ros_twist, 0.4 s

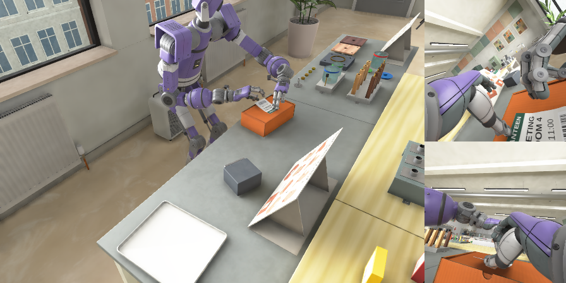R 465 52 130, 62 66 -43, 58 -2 82, 42, tips 18 15 124, 23 72 125, 6 72 125, -10 40 66. L 589 21 127, 27 -50 -83, -39 73 -56, 89, tips 18 6 124, 23 -99 125, 7 -99 125, -10 -40 66. Base. Camera 1268 -1080 925, -57 54 -62, 71 70 -3

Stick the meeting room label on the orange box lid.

right_twist: {linear: {x: -0.021, y: -0.125, z: 0.064}, angular: {x: -0.46, y: 0.07, z: 0.29}}
right_gripper: {position: 0.036}
right_thumb: {thumb_x: -0.009, thumb_y: 0.011, thumb_z: 0.000}
right_index: {index_x: 0.000, index_y: 0.000, index_z: 0.000}
right_middle: {middle_x: 0.000, middle_y: 0.000, middle_z: 0.000}
right_ring: {ring_x: 0.000, ring_y: 0.000, ring_z: 0.000}
left_twist: {linear: {x: 0.000, y: 0.000, z: 0.000}, angular: {x: 0.00, y: 0.00, z: 0.00}}
left_gripper: {position: 0.092}
left_thumb: {thumb_x: -0.008, thumb_y: -0.002, thumb_z: -0.002}
left_index: {index_x: 0.000, index_y: 0.000, index_z: 0.000}
left_middle: {middle_x: 0.000, middle_y: 0.000, middle_z: 0.000}
left_ring: {ring_x: 0.000, ring_y: 0.000, ring_z: 0.000}
cmd_vel: {linear: {x: 0.000, y: 0.000}, angular: {z: 0.000}}
